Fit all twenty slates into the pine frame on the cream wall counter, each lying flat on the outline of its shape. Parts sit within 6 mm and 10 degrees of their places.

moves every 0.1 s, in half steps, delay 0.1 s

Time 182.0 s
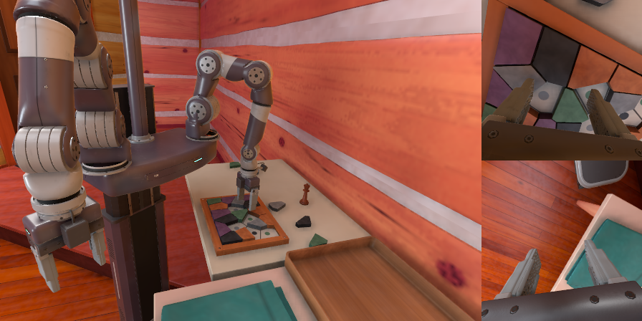C523 R435595336500600500559500581065e423481375 L514643480500600500556500417078e515516480

L516500564502480500500
L514500565502480500500
L510498566500480500500
L508498566500480500500
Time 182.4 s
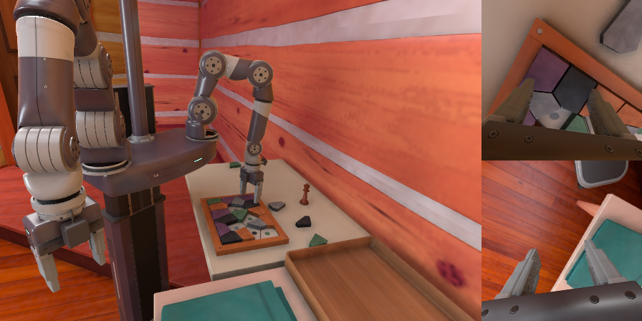C523 R435595336500600500559500581065e423481375 L517643494500600500568500427078e516516494

L506500568502480500500
Re500500502 L505500571502480500500e498500560
L501498572502480500500e492500560
L500500574502480500500e483502556
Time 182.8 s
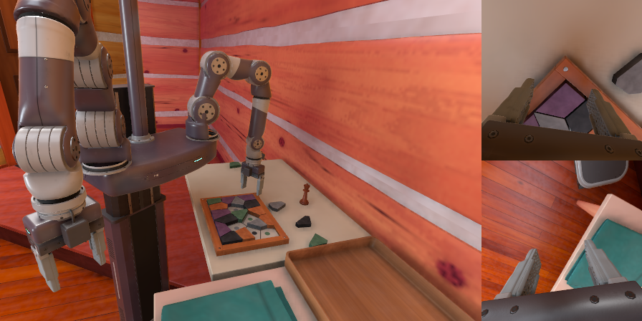C523 R434595336500600500559500581065e423481375 L519643509500600499579500438078e515516508

L498498575502480500500
Re498500500 L496498575500478500500e488502559
Re500500502 L494500578500480500500e494502567
Re501500504 L491500580500480500500e497502573
